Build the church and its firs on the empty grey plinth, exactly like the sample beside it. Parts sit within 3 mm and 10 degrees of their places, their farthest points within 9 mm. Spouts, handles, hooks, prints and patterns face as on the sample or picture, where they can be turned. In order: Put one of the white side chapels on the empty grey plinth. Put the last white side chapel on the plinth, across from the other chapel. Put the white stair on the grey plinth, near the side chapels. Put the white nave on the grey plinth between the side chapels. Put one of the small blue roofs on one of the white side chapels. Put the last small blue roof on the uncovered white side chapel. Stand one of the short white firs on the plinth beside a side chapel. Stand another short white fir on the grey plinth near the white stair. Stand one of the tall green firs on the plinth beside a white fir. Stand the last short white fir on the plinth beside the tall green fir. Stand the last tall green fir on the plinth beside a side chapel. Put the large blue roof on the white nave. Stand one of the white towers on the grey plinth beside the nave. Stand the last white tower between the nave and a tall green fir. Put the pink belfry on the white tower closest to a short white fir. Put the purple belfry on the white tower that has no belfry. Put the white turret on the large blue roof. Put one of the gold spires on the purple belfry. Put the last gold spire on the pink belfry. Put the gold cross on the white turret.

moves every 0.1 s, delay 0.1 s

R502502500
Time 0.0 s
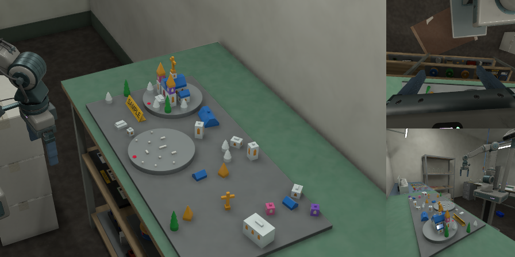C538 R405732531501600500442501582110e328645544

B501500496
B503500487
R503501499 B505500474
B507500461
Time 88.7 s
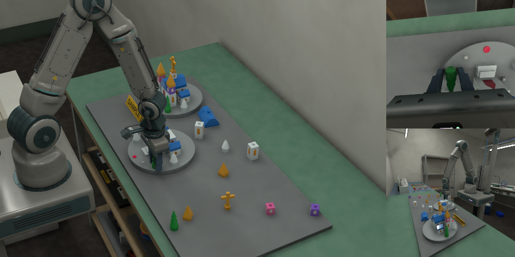C538 R470798593500600501455499589032e432660593

R499493498
R500483499
R505473500
R512469503500500500510
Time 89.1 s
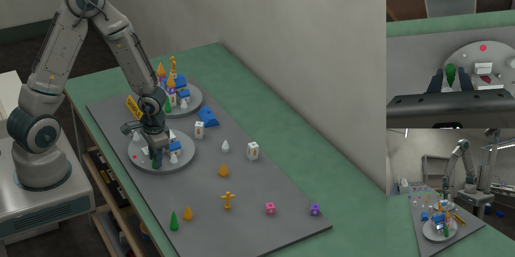C538 R470793593500600501455499589032e429658592

R523472509e484499513
R534477514e497506520
R541485518
R545491519
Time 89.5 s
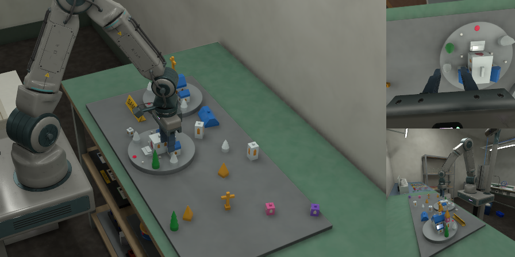C538 R482781598500600501455499589042e422656594

R546496519
R547499520
R547502520
R547503520e526531525
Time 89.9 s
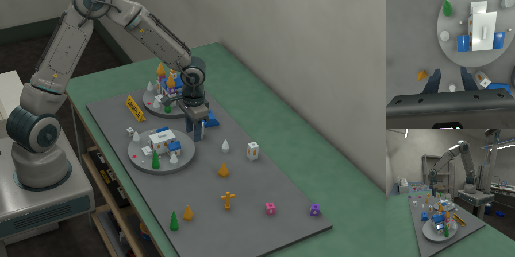C538 R502779607500600501455499589042e432664601

R545505519500501499500
R542508518
R534514514
R524520510
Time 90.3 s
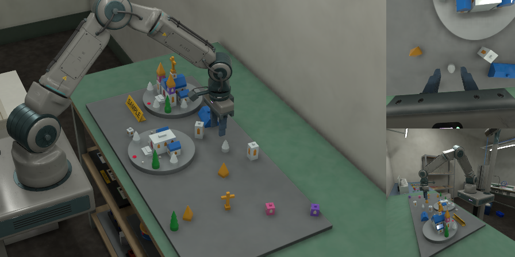C538 R521781616500600500456500590042e444676607

R512520505
R504517500
R500509498
hold
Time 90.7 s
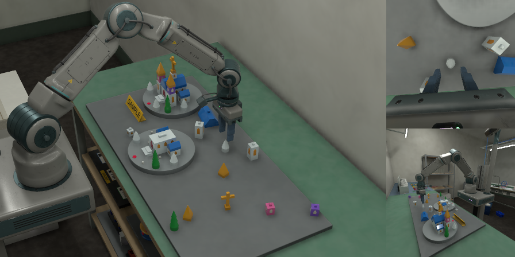C538 R526789618500600501456500590042e450684609

hold
hold
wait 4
R499508499
R499517499
